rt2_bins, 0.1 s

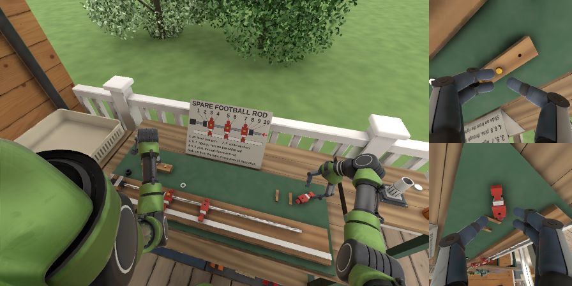R 676 -138 87, -27 20 -94, -60 -80 1, 42, tips 0 -30 145, 12 29 146, -12 29 146. L 482 586 73, 0 0 -100, 48 88 0, 18, tips 0 18 129, 12 -17 131, -12 -17 131. Base. Head 29 47. Camera 102 39 837, 60 33 -73, 48 -88 0

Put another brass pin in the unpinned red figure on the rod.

0 128 128 128 128 128 128 171 128 128 128 128 128 128 128 128 128 128 128 122 128 128 128 218 128 128 128 128 128 128 128 128 128 128 128 128 128 128
